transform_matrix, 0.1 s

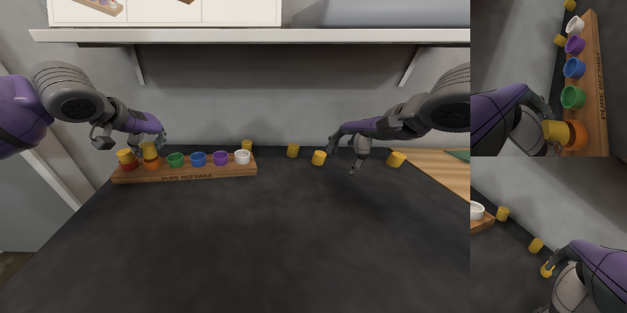R 552 -275 96, 8 0 -100, 99 8 8, 65, tips 15 6 124, 24 87 125, 6 86 125, -10 41 66. L 610 251 96, 30 37 -88, -76 65 1, 31, tips 15 -23 124, 24 -69 125, 6 -70 125, -10 -43 56. Base. Head 0 35. Camera 223 0 335, 82 0 -57, 0 -100 0
right matrix: -0.078 0.993 0.083 0.552 0.997 0.078 0.003 -0.275 -0.004 0.083 -0.997 0.096; gripper: 0.065; thumb: 0.015 0.006 0.124; index: 0.024 0.087 0.125; middle: 0.006 0.086 0.125; ring: -0.010 0.041 0.066
left matrix: -0.576 -0.759 0.303 0.610 -0.665 0.651 0.367 0.251 -0.476 0.010 -0.879 0.096; gripper: 0.031; thumb: 0.015 -0.023 0.124; index: 0.024 -0.069 0.125; middle: 0.006 -0.070 0.125; ring: -0.010 -0.043 0.056
base: 0.000 0.000 0.000
head: 0.001 0.612

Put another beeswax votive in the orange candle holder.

right thumb: 0.015 0.007 0.124; index: 0.024 0.086 0.125
left matrix: -0.577 -0.759 0.303 0.608 -0.664 0.651 0.367 0.252 -0.476 0.011 -0.880 0.095; gripper: 0.017; thumb: 0.016 -0.038 0.121; index: 0.023 -0.062 0.124; middle: 0.006 -0.064 0.123
